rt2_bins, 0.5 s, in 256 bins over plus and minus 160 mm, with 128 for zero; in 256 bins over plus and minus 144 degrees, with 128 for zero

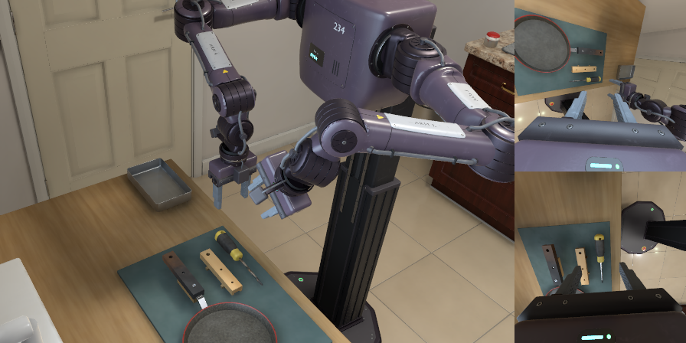R 400 38 188, 0 0 -100, -99 -11 0, 70. L 462 259 371, 6 -59 -80, 7 -80 60, 50. Base. Camera 925 927 1042, -45 -67 -60, -86 51 7

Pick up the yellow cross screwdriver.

0 128 128 93 128 128 128 93 128 128 93 128 128 128 140 128 128 128
